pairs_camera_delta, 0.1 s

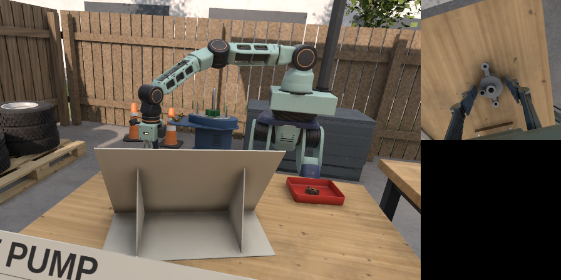R -226 104 1026, -6 94 33, 17 -32 93, 77. Base. Camera 479, 7 -94 -33

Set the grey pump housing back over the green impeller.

rotation rx=+0.0 ry=+0.0 rz=+0.1 grip=-37 | base forward=+0 left=+0 turn_left=+0.0
